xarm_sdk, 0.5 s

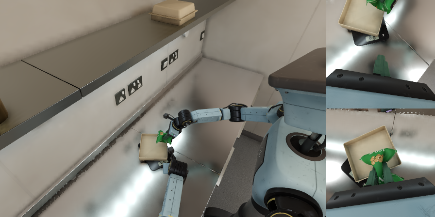R 559 -185 1018, 48 15 -87, 31 -95 1, 15. L 418 -6 1036, 28 -47 -84, -86 -51 0, 0. Camera 228 498 1917, 34 -66 -66, -88 -48 3
right.set_servo_cartesian([559.4, -184.8, 1017.6, 179.5, -29.9, 18.6])
right.set_gripper_position(117)
left.set_servo_cartesian([418.3, -6.0, 1035.9, -180.0, -33.0, -59.6])
left.set_gripper_position(0)

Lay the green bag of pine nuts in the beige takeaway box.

right.set_servo_cartesian([612.4, -132.5, 998.9, 179.4, -30.1, 28.2])
right.set_gripper_position(97)
left.set_servo_cartesian([418.3, -5.9, 1035.9, -180.0, -33.0, -59.6])
left.set_gripper_position(2)
